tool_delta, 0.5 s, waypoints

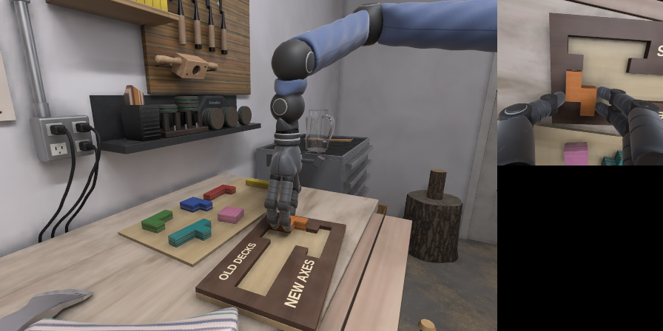R 89 283 613, 1 100 -2, -44 -2 -90, 53, tips 0 -37 176, 15 38 178, -15 38 178. Camera 329, 0 24 97, 100 2 0

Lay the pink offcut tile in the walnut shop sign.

R492500480500500500521t500489500i500509500m500509500
